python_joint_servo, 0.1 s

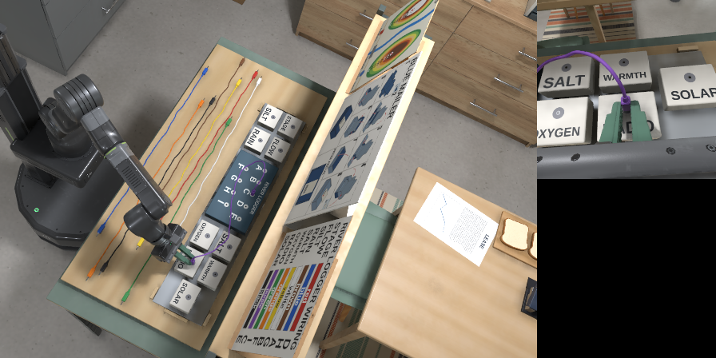R joints 23 35 71 28 34 -40, 685 -259 73, 71 -1 -70, -1 -100 0, 11. Torso joints 305. Base. Camera 859 -644 1667, -4 43 -90, 90 41 16
arm.servo_j([0.396, 0.605, 1.241, 0.492, 0.599, -0.695])
arm.gripper.move(0.011)
torso.move(0.305)
base.move(0.000, 0.000, 0.000)

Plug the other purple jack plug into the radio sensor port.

arm.servo_j([0.398, 0.604, 1.237, 0.489, 0.613, -0.687])
arm.gripper.move(0.030)
